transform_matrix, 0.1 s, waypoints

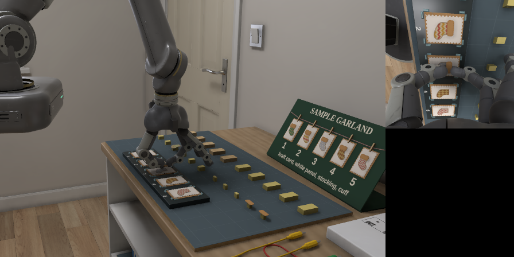R 429 67 37, 1 11 -99, 96 26 4, 5, tips 0 -16 158, 30 114 165, 0 12 160, -30 113 166. Base. Camera 334 -977 427, 15 95 -26, 99 -15 2
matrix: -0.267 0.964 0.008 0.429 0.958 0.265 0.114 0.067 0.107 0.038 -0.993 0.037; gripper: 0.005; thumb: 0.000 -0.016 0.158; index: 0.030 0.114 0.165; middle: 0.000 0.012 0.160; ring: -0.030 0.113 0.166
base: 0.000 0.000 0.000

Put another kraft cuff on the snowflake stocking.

matrix: -0.268 0.963 0.008 0.429 0.957 0.265 0.114 0.067 0.107 0.038 -0.993 0.031; gripper: 0.000; thumb: 0.000 -0.014 0.157; middle: 0.000 0.009 0.159
